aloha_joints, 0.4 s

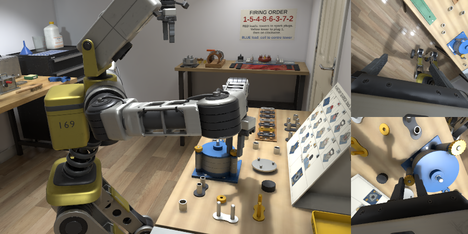R joints 102 42 -99 105 -81 87 -152, 433 -161 920, 0 0 -100, -57 82 0, 27. L joints -10 133 42 84 134 -115 24, 338 340 1229, 0 0 -100, 0 -100 0, 110. Torso joints 343. Base. Camera 54 -972 1366, 21 91 -35, 97 -24 -3
[-0.170, 2.316, 0.731, 1.465, 2.336, -2.010, 0.426, 1.00, 1.781, 0.730, -1.732, 1.828, -1.422, 1.511, -2.661, 0.24, 0.343, 0.000, 0.000, 0.000]

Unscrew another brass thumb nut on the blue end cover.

[-0.170, 2.316, 0.732, 1.465, 2.336, -2.010, 0.426, 1.00, 1.781, 0.733, -1.732, 1.831, -1.422, 1.511, -2.665, 0.38, 0.343, 0.000, 0.000, 0.000]
